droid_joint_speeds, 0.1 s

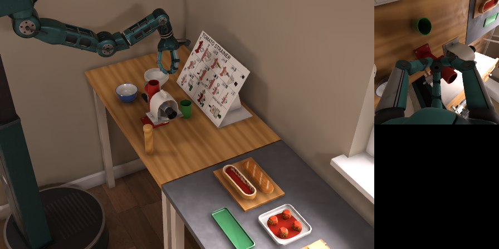R joints 17 56 60 0 -99 123, 601 -238 1090, -27 -49 -83, -74 -45 50, 21, tips 0 -18 151, 16 9 151, -18 10 151. Torso joints 765. Base. Camera -489 -1812 2335, 47 62 -63, 80 -60 0

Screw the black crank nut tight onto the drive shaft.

[-0.46, -0.23, 0.03, -0.75, -0.23, -0.31, 0.88, 0.000, 0.000, 0.000, 0.000, 0.000, 0.000, 0.000, 0.000, 0.000, 0.000, 0.000, 0.000, 0.00]
